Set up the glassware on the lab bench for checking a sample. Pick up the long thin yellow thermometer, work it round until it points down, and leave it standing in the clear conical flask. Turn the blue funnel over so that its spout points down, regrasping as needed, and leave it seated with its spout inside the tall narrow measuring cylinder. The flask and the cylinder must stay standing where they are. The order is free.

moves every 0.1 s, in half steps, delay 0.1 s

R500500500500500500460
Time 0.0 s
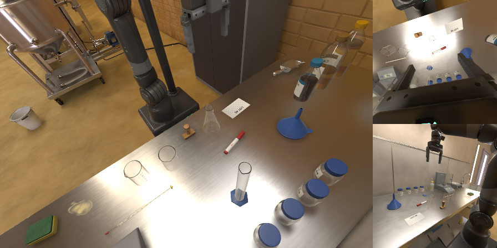C550 R509564374500600500583500556110e431537430

R506506501503502499460
R515514501508506498460
R529530502515512497460
R541544504523518495460
R550554504528524495460
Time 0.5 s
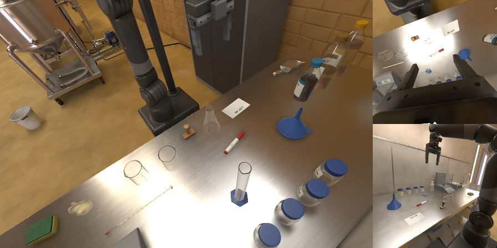C550 R513569375502600508586494551085e433537428

R554558505529526493462
R557558504530524491500
R557556504530524491500
R558556502532524492500
R557556504531526494500
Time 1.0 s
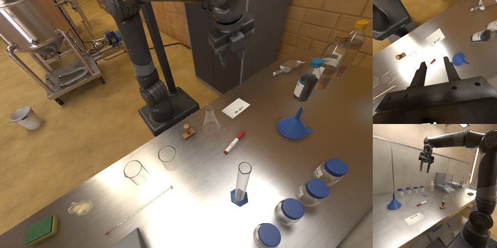C550 R528584376513594533594478526042e442538421

R556556501529526493500
R556554501530526491500
R554554497530526491500
R551554494528526490500
R550552491527526492500
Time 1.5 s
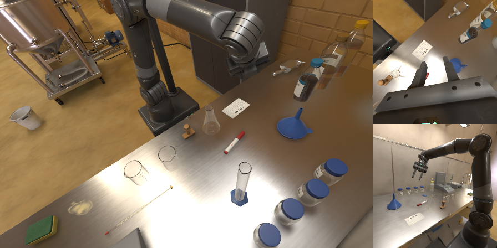C550 R543599376529580552595469496042e451540412

R547550489527526492500
R543548487529526493500
R542546482530528491500
R541548479529528493500
R537546477527526492500
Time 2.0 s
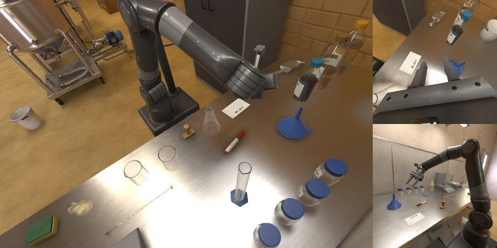C550 R555612372548562562588468465042e459543403

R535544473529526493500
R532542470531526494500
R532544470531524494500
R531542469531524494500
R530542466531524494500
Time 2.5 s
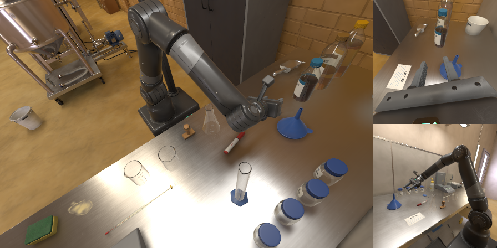C550 R565624365565541564575477438042e466549392

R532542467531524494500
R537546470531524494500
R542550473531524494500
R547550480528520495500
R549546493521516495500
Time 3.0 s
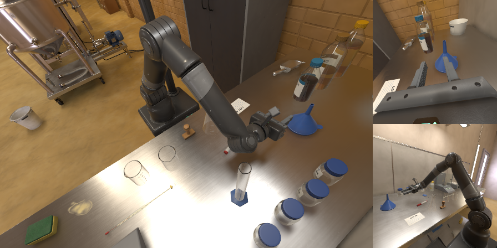C550 R574636357580520557559494420042e474558380

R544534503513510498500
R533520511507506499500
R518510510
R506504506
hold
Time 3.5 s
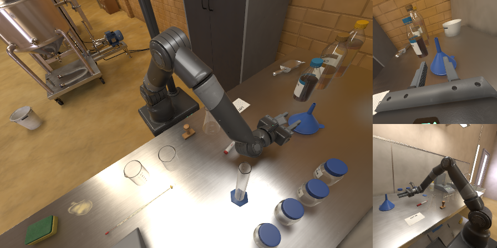C550 R583643358583514553554500416042e480565374

hold
R503500499
R515502501e514506503
R529504505
R547508514501498498500
R558508518
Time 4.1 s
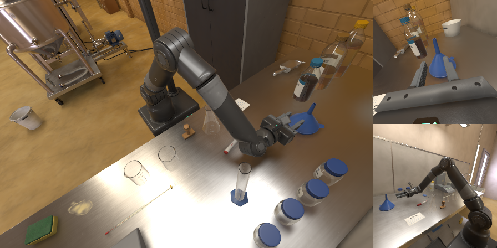C550 R587643358583514553554500416042e482566375

R564510528
R560508532
R551508532
R539506524498500499500
R529504518
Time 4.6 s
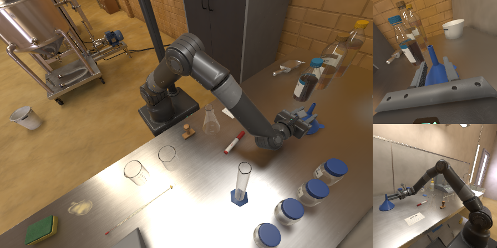C550 R603646366583513554555500416042e490571375

R518502512
hold
R501500503
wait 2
R500498500500500500471
hold
R500500500
hold
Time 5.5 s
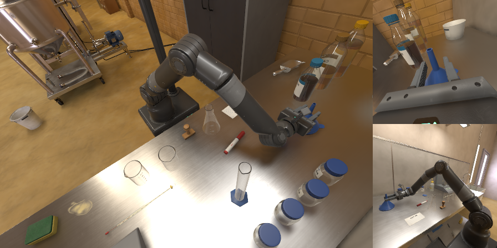C550 R606646368583513554555500416042e492573376

hold
hold
hold
hold
R500496500
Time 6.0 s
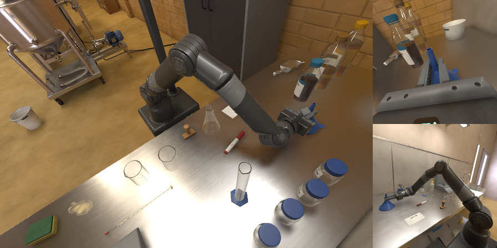C550 R606646368583513554555500416018e492573376

R500484500500500500495
R500468500
R500454500
R500450500
R500466500
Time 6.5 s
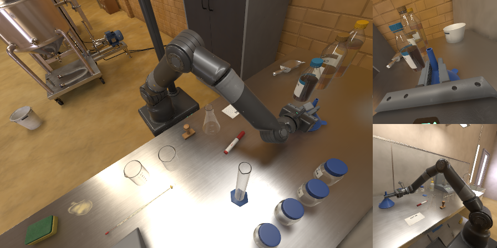C550 R606639368583513554555500416018e491570377

R500488500
hold
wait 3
R493494496496500503500
R484490491491500509500
R474482486481498515500e483468532
